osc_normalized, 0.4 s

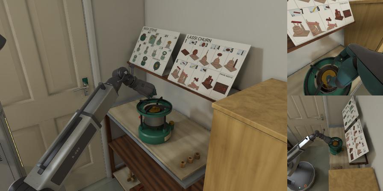R 652 398 335, 40 53 -75, 74 -67 -7, 28, tips 15 15 122, 15 80 123, 6 36 87, -9 31 79, -18 32 70. Base. Camera 268 -630 845, 29 86 -43, 94 -33 -3

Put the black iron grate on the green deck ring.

[-0.005, -0.001, 0.029, 0.000, 0.000, 0.000, 0.39, 0.000, 0.000, 0.000, 0.000, 0.000, 0.000, 0.000, 0.000, 0.000, 0.000, 0.000, 0.000, 0.000, 0.000, 0.000, 0.000, 0.000, 0.000]
